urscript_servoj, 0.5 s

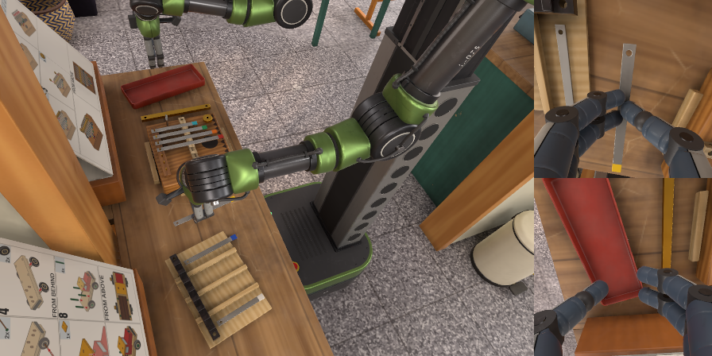R joints 7 10 90 -40 -94 -103, 527 -344 147, -1 0 -100, -1 100 0, 28, tips 0 -23 145, 12 22 147, -12 22 147. L joints -2 9 79 40 -82 98, 532 134 71, -1 -1 -100, 16 -99 0, 0, tips 0 6 145, 12 -7 147, -12 -7 147. Torso joints 814. Base. Camera 618 556 808, -30 -51 -81, -92 36 12
servoj([0.1175, 0.1801, 1.5787, -0.6942, -1.6364, -1.7922]) # right
rq_move(198) # right
set_thumb([0.000, -0.023, 0.145]) # right
set_index([0.012, 0.022, 0.147]) # right
set_middle([-0.012, 0.022, 0.147]) # right
servoj([-0.0363, 0.1631, 1.3800, 0.6960, -1.4232, 1.7091]) # left
rq_move(255) # left
set_thumb([0.000, 0.006, 0.145]) # left
set_index([0.012, -0.007, 0.147]) # left
set_middle([-0.012, -0.007, 0.147]) # left
set_torso([0.814])
set_base([0.000, 0.000, 0.0000])

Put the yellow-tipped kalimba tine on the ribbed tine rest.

rq_move(197) # right
set_middle([-0.012, 0.023, 0.146]) # right
servoj([0.0946, 0.1920, 1.2063, 0.7143, -1.3654, 1.5419]) # left
set_thumb([0.000, -0.004, 0.140]) # left
set_index([0.012, 0.002, 0.144]) # left
set_middle([-0.012, 0.000, 0.144]) # left
set_base([0.000, 0.000, 0.0002])
